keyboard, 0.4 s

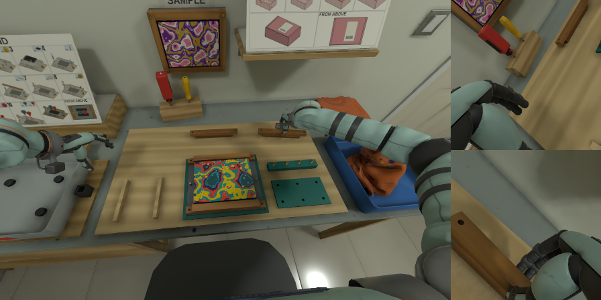R 250 531 486, 0 100 0, 6 0 100, 17, tips 13 23 104, 18 53 105, 4 53 105. L -367 413 271, 0 100 0, -26 0 -96, 71, tips 13 2 105, 18 -81 105, 3 -81 105. Base. Camera 580, 1 81 58, 100 -1 0

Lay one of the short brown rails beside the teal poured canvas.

R> a15 r25 s26 q11 x15 L> d1 s1
